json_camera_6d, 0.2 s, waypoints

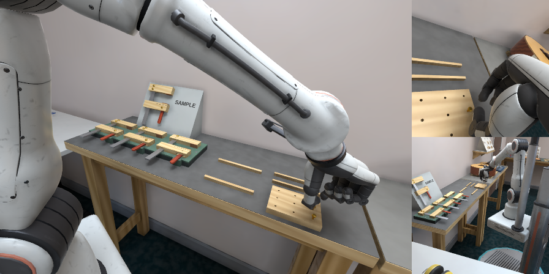R 288 166 501, 2 89 46, 90 -21 37, 2, tips 24 49 155, 26 85 156, 9 61 105, -14 57 94, -30 56 84. Base. Camera 392, 6 -91 -42
{"arm": {"position": [0.288, 0.166, 0.501], "rotation": [-0.430, -0.405, 0.807, 0.903, -0.211, 0.375], "gripper": 0.002, "thumb": [0.024, 0.049, 0.155], "index": [0.026, 0.085, 0.156], "middle": [0.009, 0.061, 0.105], "ring": [-0.014, 0.057, 0.094], "little": [-0.030, 0.056, 0.084]}, "base": [0.000, 0.000, 0.000]}

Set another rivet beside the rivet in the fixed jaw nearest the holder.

{"arm": {"position": [0.287, 0.168, 0.503], "rotation": [-0.430, -0.403, 0.808, 0.903, -0.214, 0.373], "gripper": 0.003, "thumb": [0.024, 0.049, 0.154], "index": [0.026, 0.085, 0.156], "middle": [0.009, 0.061, 0.105], "ring": [-0.014, 0.057, 0.093], "little": [-0.030, 0.056, 0.084]}, "base": [0.000, 0.000, 0.000]}
